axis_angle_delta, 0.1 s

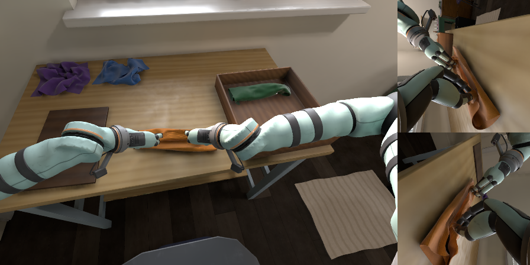R 480 -87 24, 58 -11 -81, 21 98 2, 0, tips 13 35 103, 18 47 104, 3 48 104. L 492 55 25, 58 -9 -81, 11 99 -3, 0, tips 13 -34 103, 18 -47 105, 3 -47 105. Base. Camera 200 -16 491, 53 -14 -84, -18 -98 5

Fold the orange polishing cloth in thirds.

right position: -0.1 -0.1 0.0; gripper: 1.3; thumb: 0.0 -1.1 0.2; index: 0.0 0.7 0.1; middle: 0.0 0.6 0.1
left position: -0.1 0.1 0.0; gripper: 1.3; thumb: 0.0 1.0 0.2; index: 0.0 -0.7 0.1; middle: 0.0 -0.6 0.1
base: 0.0 0.0 0.0
